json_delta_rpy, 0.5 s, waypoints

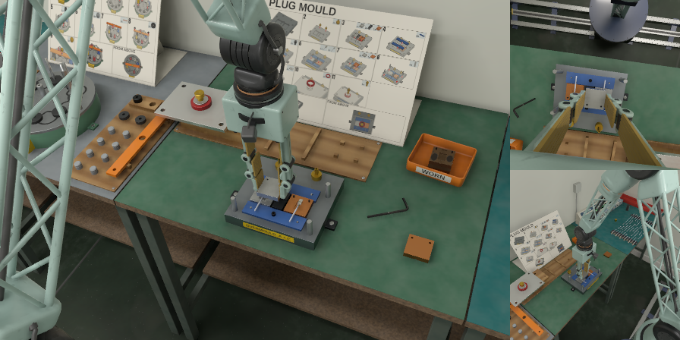R 595 -98 869, 0 -2 -100, 0 100 -2, 49. Base. Camera -55 -458 1672, 60 36 -72, 44 -90 -9

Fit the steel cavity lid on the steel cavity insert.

{"arm": {"position": {"x": 1.7, "y": 21.2, "z": -13.3}, "rotation": {"roll": 1.3, "pitch": 0.0, "yaw": 0.1}, "grip": 0.22}, "base": {"forward": 0.0, "left": -0.2, "turn_left": 0.0}}
